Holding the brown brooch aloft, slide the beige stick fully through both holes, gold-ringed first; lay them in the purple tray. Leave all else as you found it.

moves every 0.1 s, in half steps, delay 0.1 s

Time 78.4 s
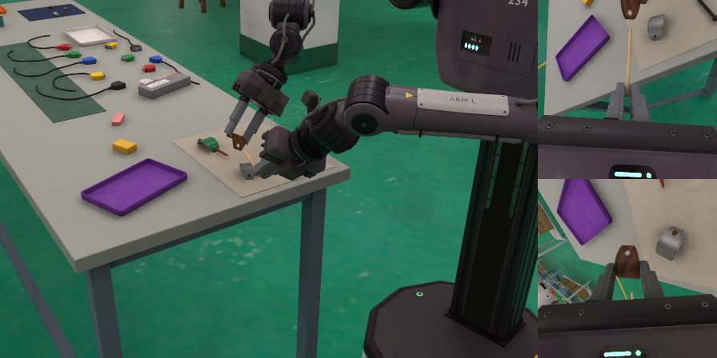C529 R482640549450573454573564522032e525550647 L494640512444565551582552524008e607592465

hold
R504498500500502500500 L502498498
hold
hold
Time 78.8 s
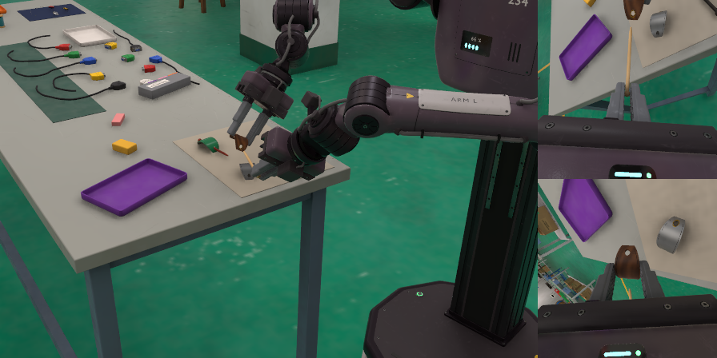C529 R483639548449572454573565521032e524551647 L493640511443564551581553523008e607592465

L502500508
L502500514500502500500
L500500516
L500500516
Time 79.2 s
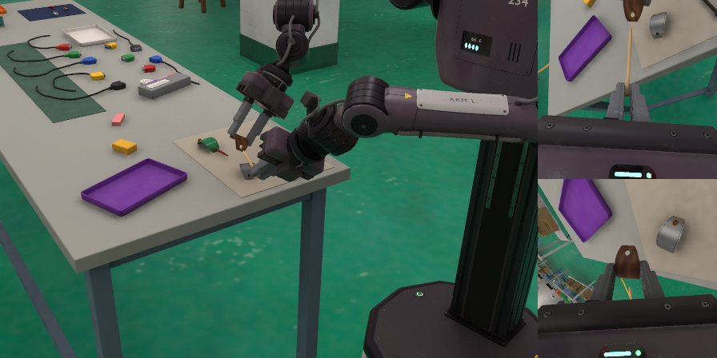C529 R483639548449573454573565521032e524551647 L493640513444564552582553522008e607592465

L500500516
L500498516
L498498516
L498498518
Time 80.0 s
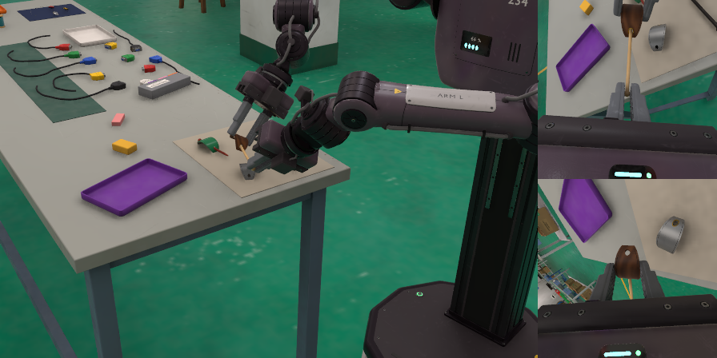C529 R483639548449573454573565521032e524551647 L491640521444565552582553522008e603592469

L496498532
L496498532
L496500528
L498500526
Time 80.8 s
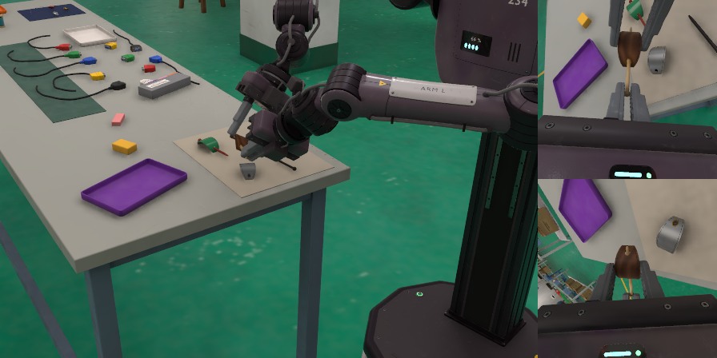C529 R483640548449573454573565521032e524551647 L487641534444565552582553522008e598593476

L494498534
L496498530
L498498522
L500498514
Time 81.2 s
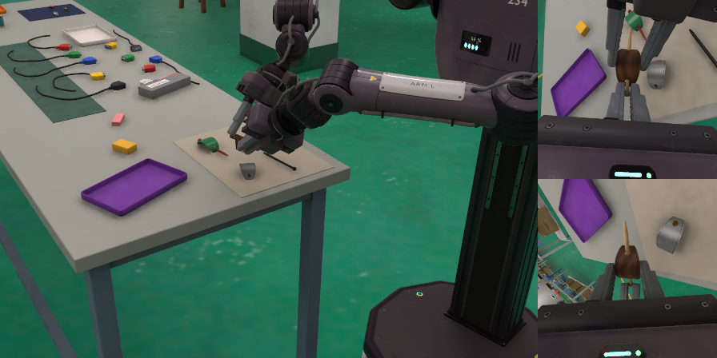C529 R483640548449573454573565521032e524551647 L485641541444565552582553522008e595593480

hold
hold
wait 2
L504498502500500502517
hold
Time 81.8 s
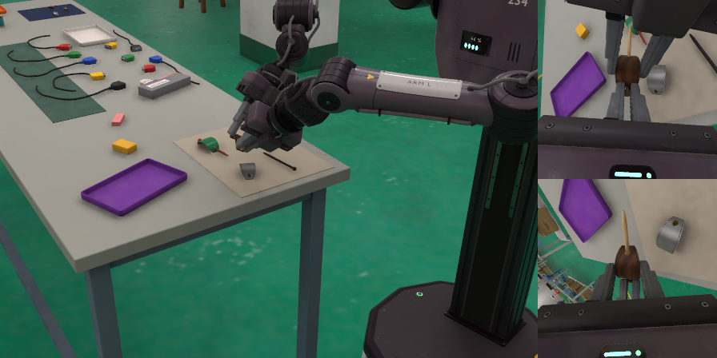C529 R483640548449573454573565521032e524551647 L485641542444564552582553522008e595593480

L502498500
hold
L504498500
hold
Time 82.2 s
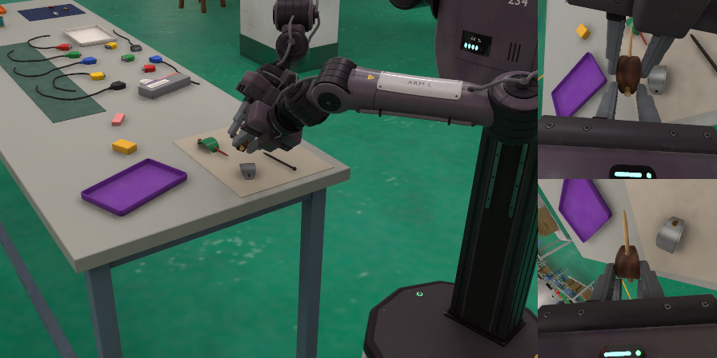C529 R483640548449573454573565521032e524551647 L485641542443564552581554522024e595593480

L506496496
L514490480
R500498498 L522484460e516490468
R482500494498504496500 L531482448
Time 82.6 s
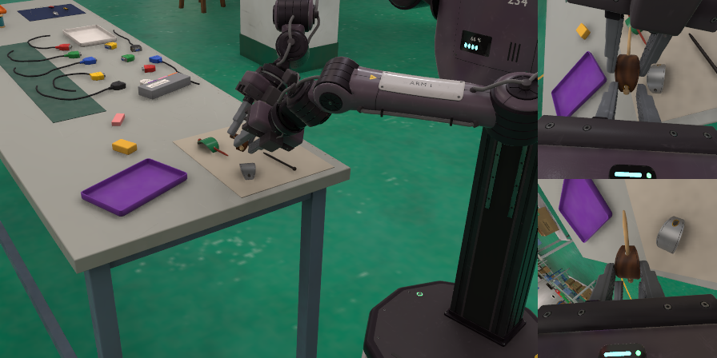C529 R483640548449573454573565521032e524551647 L486640540443564552581554522025e596593478

R462504490494510490500 L533484448
R444506485492516486500 L524488460
R430506485492518484500 L516492476
R424506489494520480500e486668478 L510496486
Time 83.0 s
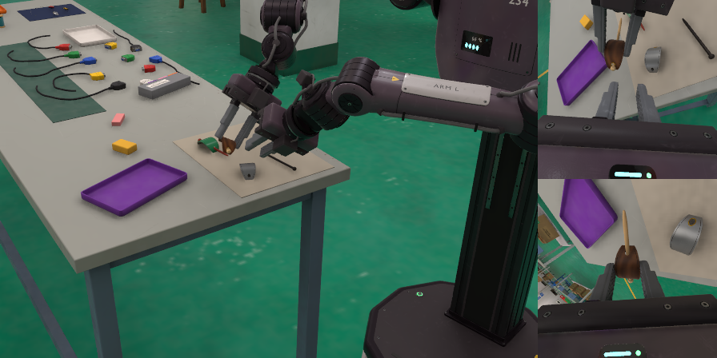C529 R475640545451574455578561514032e522562647 L492637529443564552581554522025e603592470

R424508487496522478500e483664446
R426508477498524478500e471628414
R424508475498524476500 L504498500
R422506477500524476500
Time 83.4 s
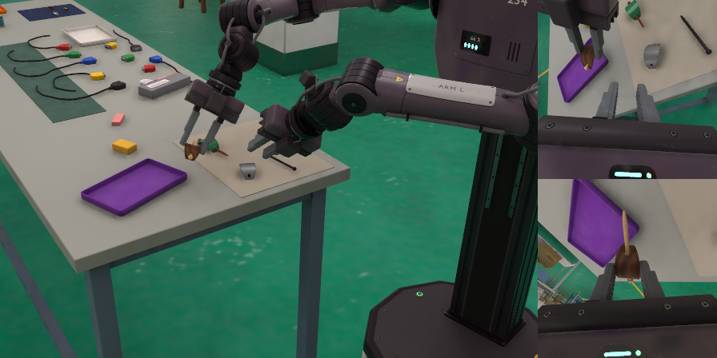C529 R455643541458582460590544495032e516598631 L493636528443564552581554522025e604592468

R424506479504524476500
R428506481506524478500
R434506483506522480500
R442510485508520482500e469456400
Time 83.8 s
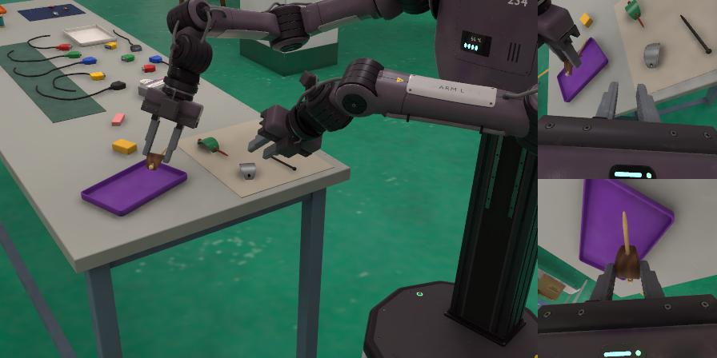C529 R440645536467589468594528482032e509600613 L493636528443564552581554522025e604592468

R454528491506518488500e479460420
R468540498504514494500
R484544504 L504498500
R494536506
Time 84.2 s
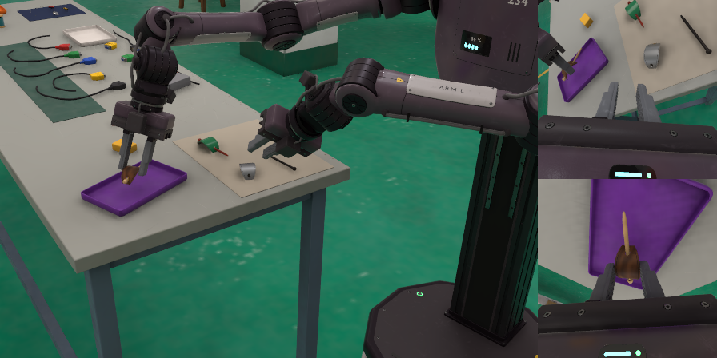C529 R429652532475594476594518472032e505593595 L493636528443564552581554522025e604592468

R502526504
R504516502
hold
hold
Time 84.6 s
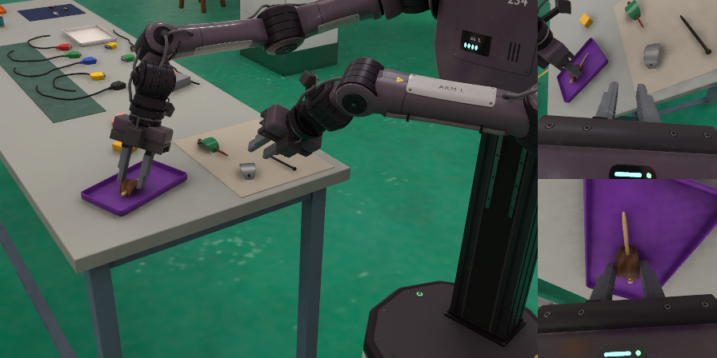C529 R428658533474593476594519471032e506595595 L493636528443564552581554522025e604592468

hold
hold
R502502502500500498510
hold
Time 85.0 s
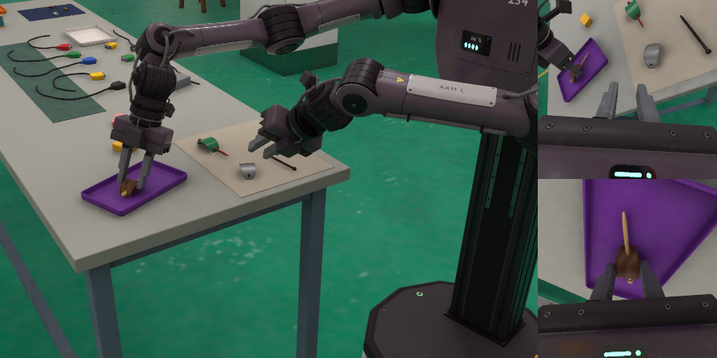C529 R428658533474594476594519471032e506595595 L493636528443564552581554522025e604592468

R504502502
hold
hold
hold
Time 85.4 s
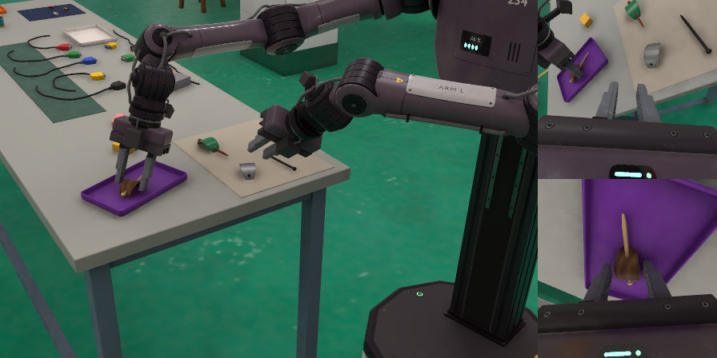C529 R428659533475594476594518471042e506595594 L493636528444564552581554522025e604592468

R504490502
R504478502
R506462502
R510448506
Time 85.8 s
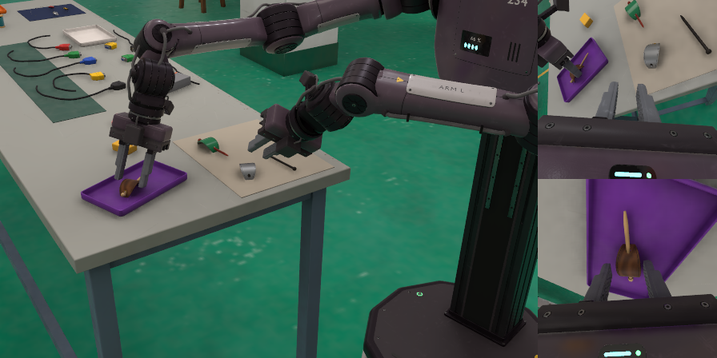C529 R428656533475594476594518471042e506594595 L493636528443564552581554522025e604592468

R514438508
R518430510
R518428512
R516436510e490454514
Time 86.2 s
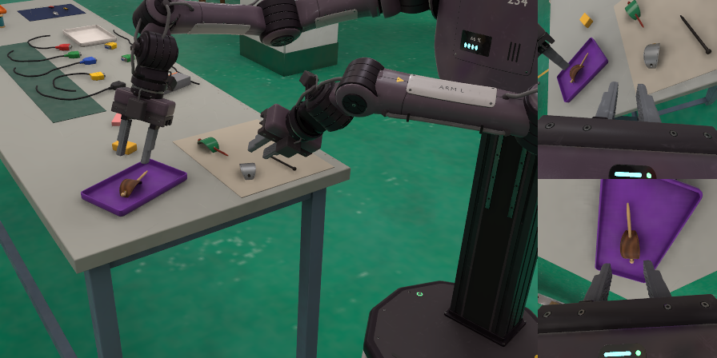C529 R431640535474594476594518471042e505590598 L493636528443564552581554522025e604592468

R514450510e488440520
R512466510e494456516
R510478506e496476502
hold
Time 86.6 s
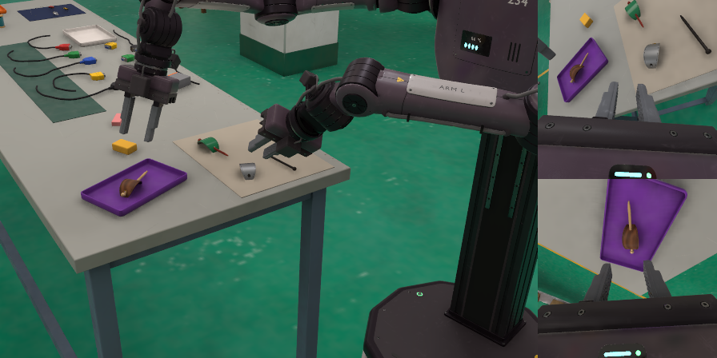C529 R433633537474594476594518471042e503582603 L493636528443564552581554522025e604592468

hold
hold
hold
hold
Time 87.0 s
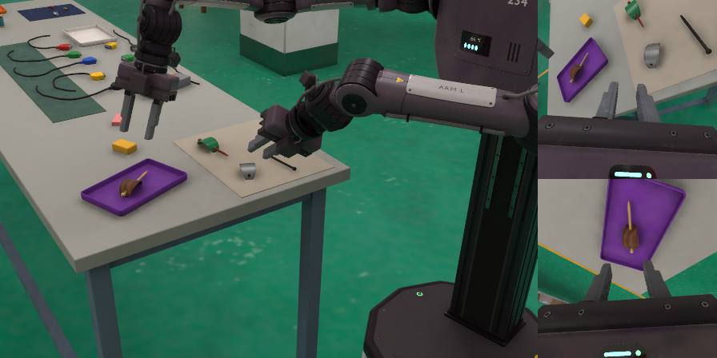C529 R433632537475594476594518471042e503580603 L493636528444564552581554522025e604592468

hold
hold
hold
hold
